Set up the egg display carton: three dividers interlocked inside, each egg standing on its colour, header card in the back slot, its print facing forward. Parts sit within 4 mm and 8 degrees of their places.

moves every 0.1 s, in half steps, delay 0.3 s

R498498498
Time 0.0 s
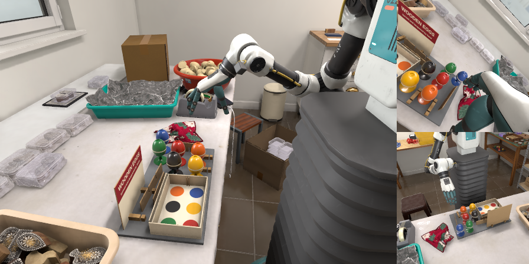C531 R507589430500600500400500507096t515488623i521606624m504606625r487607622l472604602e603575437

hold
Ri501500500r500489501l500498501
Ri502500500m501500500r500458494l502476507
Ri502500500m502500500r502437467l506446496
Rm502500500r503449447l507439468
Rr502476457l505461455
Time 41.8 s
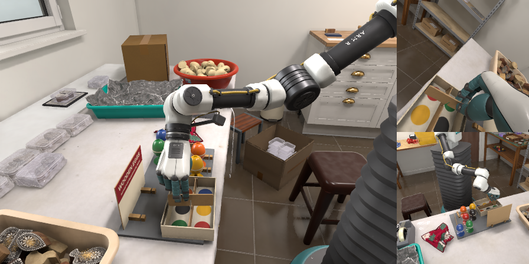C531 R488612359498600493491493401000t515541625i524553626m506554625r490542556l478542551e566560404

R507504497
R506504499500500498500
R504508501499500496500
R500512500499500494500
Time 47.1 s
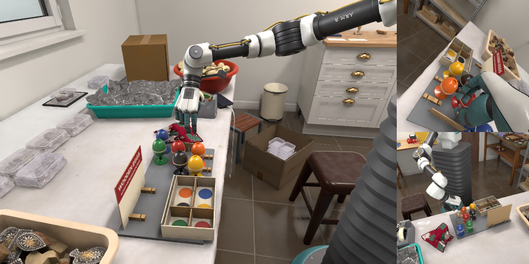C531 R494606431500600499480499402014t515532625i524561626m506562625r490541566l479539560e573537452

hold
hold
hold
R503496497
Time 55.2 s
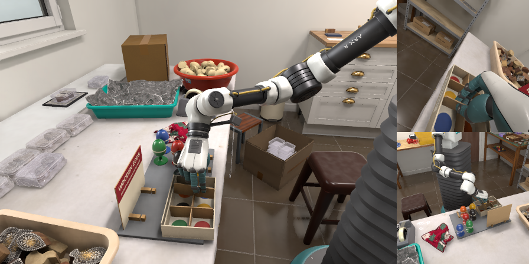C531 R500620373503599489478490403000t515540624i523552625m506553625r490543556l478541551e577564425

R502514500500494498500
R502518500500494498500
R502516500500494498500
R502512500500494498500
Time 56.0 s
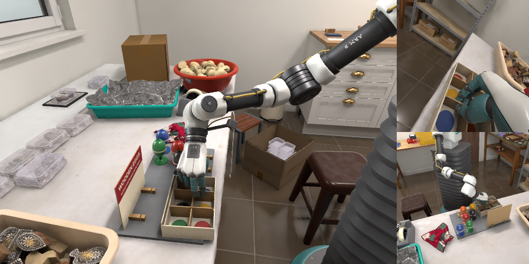C531 R500624374505599489483490402000t515540624i523552625m506554625r490543556l478541551e575564421

hold
hold
hold
R502496498t501508497i499495498m500496498
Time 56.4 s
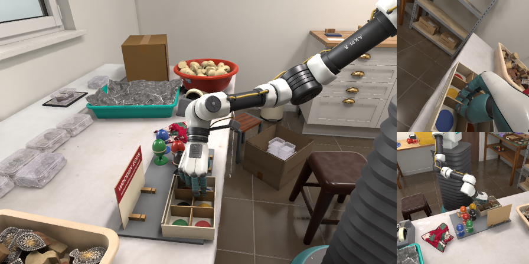C531 R500624374501599490484490402000t515540624i523552625m506554625r490543556l478541551e576565423

R502494498t500501500i500499500m500499500
Rt500498500i500502500m500502500
R502490500t500496500i500504500m500504500
R502482498t500494499i500511500m500507499r500499502l500499501
R502470498t500493500i500508500m500506500r500500504l501497503
R502460498t500496500r500499505l501498505
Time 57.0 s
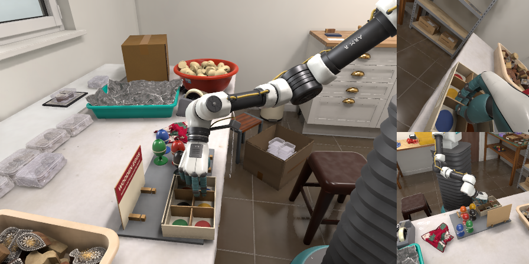C531 R500624374501599490484490402001t515538624i523554626m506555625r490543556l478541551e577565423

R502456500i500500499r500497505l500499503
R502470498i500499500r500497504l500500502
Rr500498503l500500502
R502496498r500500502
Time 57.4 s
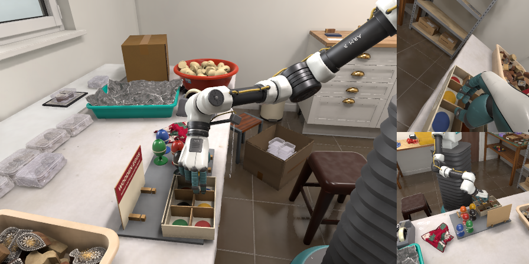C531 R500618374501599490484490402015t515532624i523562626m506562625r490542560l479539555e577564425

Rr500500502l501500502
Rl501500502
Rr500500502
Rl500500502
R500498500
R500500502
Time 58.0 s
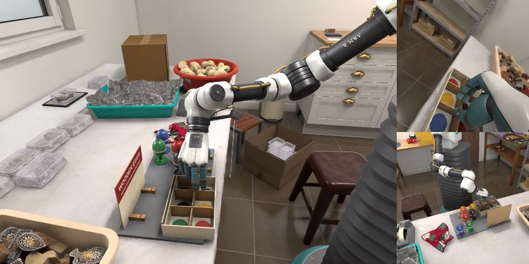C531 R500616374501599490484490402015t515532624i523561626m506562625r490540566l479539559e576563427

R500498500
hold
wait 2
R502478500t500490500i500510499m500510500
R499458506500502500500t500478500i500522499m500522500
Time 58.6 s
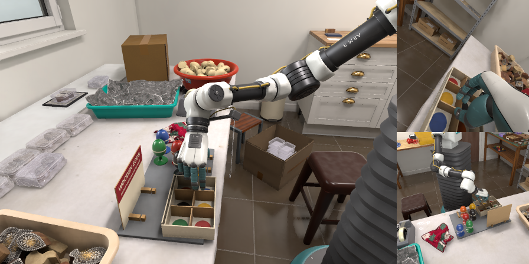C531 R500616374501599490484490402015t515532624i523561626m506562625r490540566l478539560e576563426

R489440522502510500500i500520500
R481440541504518499500
R470456563506526499500
R460476577506532499500
R457492583509536498500
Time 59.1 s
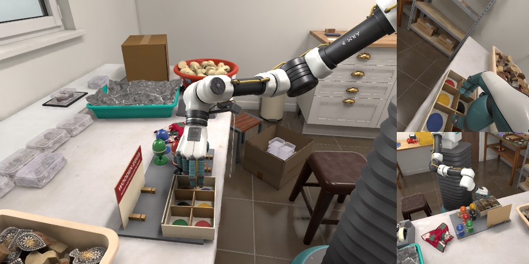C531 R499610376501600490482490402050t515515624i523579625m506580625r490540566l478539560e576560430

R455494582509538498500
R461496575508534500500
R464498568508530502500
R477508546506520501500
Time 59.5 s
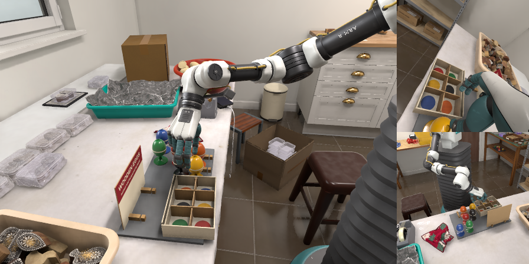C531 R491604390500600495462495408058t515510624i523583625m506584625r490540566l478539560e574553439

R488516528504512501500
R496514509
hold
R502498498500500500500
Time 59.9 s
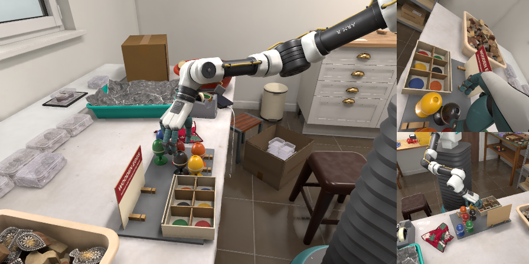C531 R484605403500600499444499417059t515510624i523583625m506584625r490540566l478539560e574550442

hold
hold
R502514498
R504532499
R504544499
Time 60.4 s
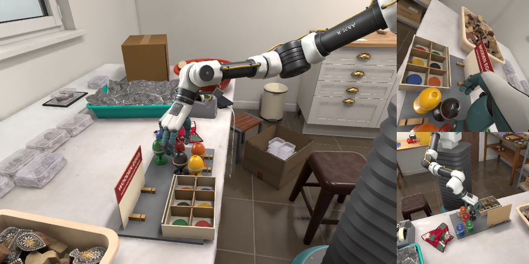C531 R483607405500600500443500418059t515510624i523583625m506584625r490540566l478539560e574551441

R502542500
R502538498
R502528498
R503514497
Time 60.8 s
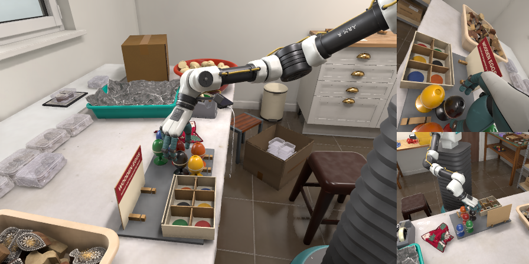C531 R484613405500600500443500418059t515510624i523583625m506584625r490540566l478539560e574553438

R502502498
hold
hold
Rt500507500i500495500m500495500
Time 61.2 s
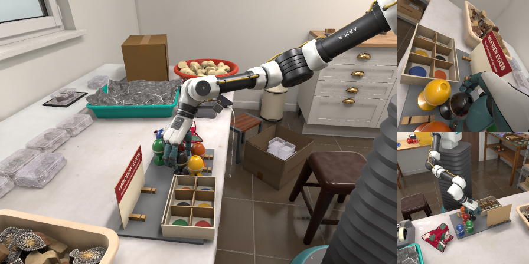C531 R484619405500600500443500418059t515510624i523583625m506584625r490540566l478539560e574556435

hold
Ri500495500m500495500
Rt500504500i500495500m500495500
Rt500503500i500495500m500495500
Rt500504500i500495500m500495500
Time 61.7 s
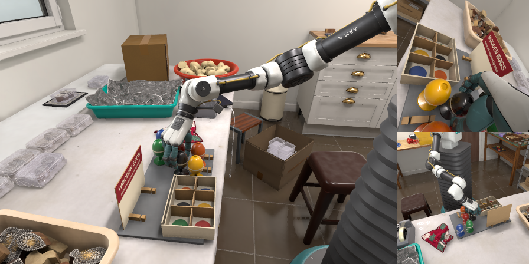C531 R484619405500600500443500418053t515513624i523580625m506581625r490540566l478539560e574556435

Rt500499500i501500500m500495500
Rt500503500i500499500m500499500
Rt501508499i500496499m500498499r500501498l501501498
Rt501514498i499494499m500496498r500500497
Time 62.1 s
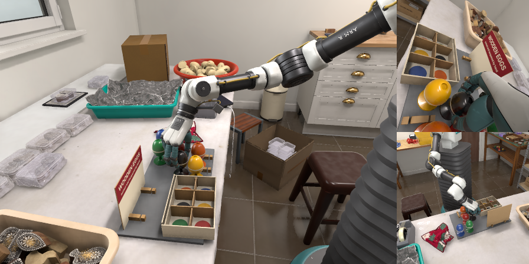C531 R484619405500600500443500418043t515517624i524574626m506575625r490540566l478539560e574556435

R502484498i499494499r500500497l501500497
R502460498t501513498i499493499m500494499r500500497l501500497
R502434500r500500497
R502414500r500500497l500500498
R504406493r500500497l500500498
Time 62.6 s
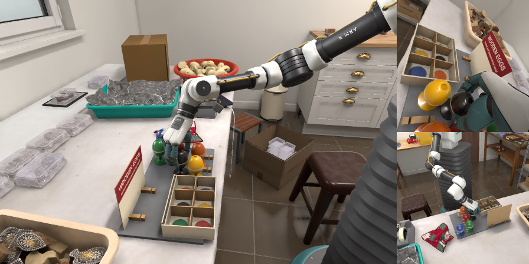C531 R484618405500600500443500418041t515518624i524574625m506574625r490540564l479539557e574556435

R504404480500498500500
R508424457500492498500r500501497l500501498
R508456426500486498500
R510494400500480500500
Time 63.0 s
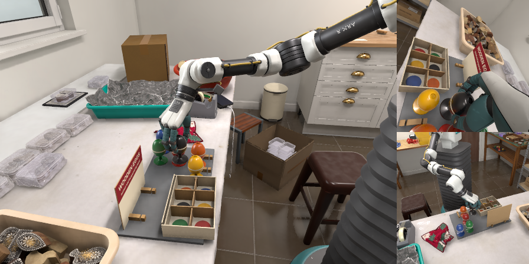C531 R484602404500600500443500418041t515518624i524573625m506574625r490540560l479540554e574549442

R513526388500478500500r500501498l500501498
R512542390500478500500
R512546398500480500500
R510538416500482500500m500494498r499502499
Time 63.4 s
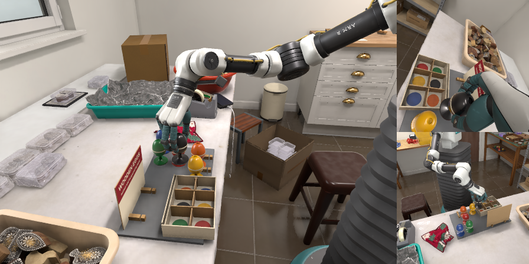C531 R485596390500600500451500413041t515518624i524573625m506574625r490541558l479541553e571551437

R510528437500486500500
R507514461500492502500
hold
R503498497
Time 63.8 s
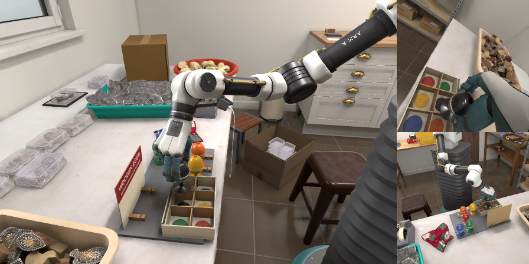C531 R487605371501600500463500407041t515518624i524573625m506574625r490542556l478541551e570561417

R502496500500500500500
hold
hold
hold
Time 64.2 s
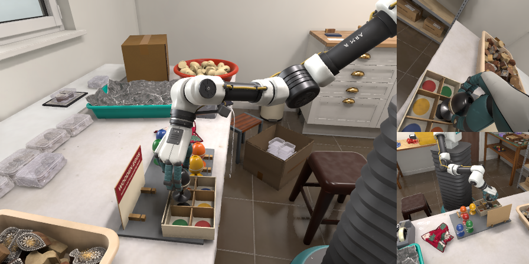C531 R487607367500600500465500406040t515518624i524573625m506574625r490543556l478541551e570562412

R504500501
R504504501500500498500
R504508501
R502508498
R502508498
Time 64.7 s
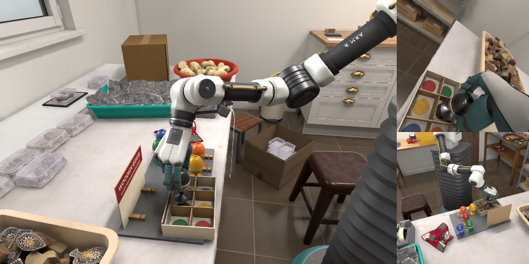C531 R487607367500600500466500406040t515518624i524573625m506574625r490543556l478541551e569562412

R502508500
R504508501
R504508501
R502508498
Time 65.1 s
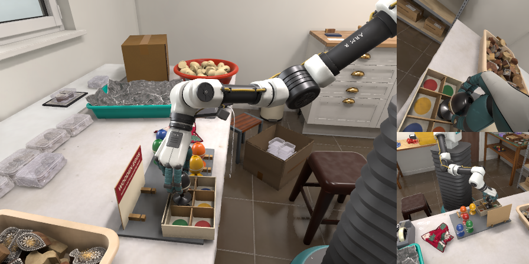C531 R487609367501600500466500406040t515518624i524573625m506574625r490543556l478541551e569562411

R502508498
R502508498
R504508501
R502508500t500513498
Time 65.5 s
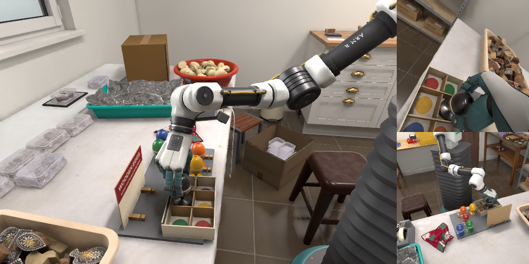C531 R487612368501600500466501406040t515518624i524573625m506574625r490543556l478541551e570563411

R502508498
R502508498
R504508499
R504508499
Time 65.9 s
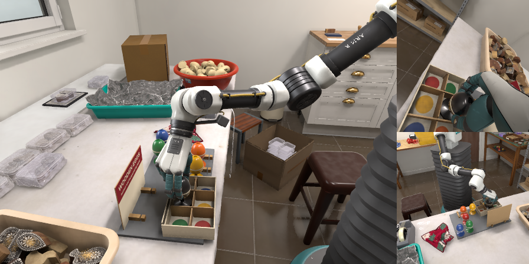C531 R487614368501600500465501406040t515518624i524573625m506574625r490543556l478541551e570563410

R504508499
R502508500
R502506500
hold
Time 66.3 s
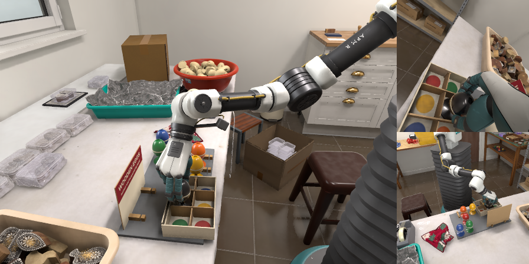C531 R487617367501600500466501406040t514518624i524573625m506574625r490543556l478541551e570563409

R502498498
hold
hold
hold
